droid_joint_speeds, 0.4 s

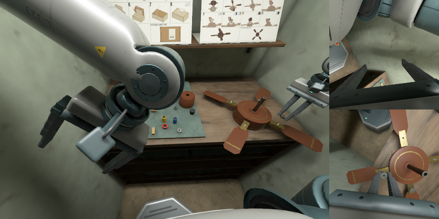R joints 75 98 -72 106 -86 93 -95, 384 -650 120, 0 2 -100, 97 24 0, 24. L joints 130 4 -96 136 -40 102 -79, 276 146 290, 2 71 -70, 30 67 68, 128. Torso joints 712. Base. Camera 132 -19 557, 67 -13 -73, -19 -98 0

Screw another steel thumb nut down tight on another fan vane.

[0.12, 0.00, -0.19, -0.05, -0.03, -0.06, -0.08, 1.00, 0.00, 0.00, 0.00, 0.00, 0.00, 0.00, 0.00, 0.00, 0.001, 0.000, 0.000, 0.000]
